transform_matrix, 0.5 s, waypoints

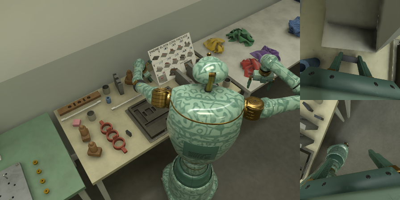R 348 -333 1107, -1 -1 -100, 0 -100 1, 110. L 602 425 835, 27 -32 -91, -77 -63 0, 43. Base. Camera -797 96 2221, 63 15 -76, 19 -98 -4
right matrix: 1.000 0.001 -0.013 0.348 0.001 -1.000 -0.008 -0.333 -0.013 0.008 -1.000 1.107; gripper: 0.110
left matrix: 0.574 -0.773 0.272 0.602 -0.701 -0.635 -0.324 0.425 0.423 -0.004 -0.906 0.835; gripper: 0.043
base: 0.000 0.000 0.000

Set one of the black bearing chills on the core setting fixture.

right matrix: 1.000 0.001 -0.013 0.347 0.001 -1.000 -0.008 -0.333 -0.013 0.007 -1.000 1.107
left matrix: 0.581 -0.766 0.275 0.581 -0.697 -0.643 -0.318 0.429 0.420 -0.007 -0.907 0.879; gripper: 0.032
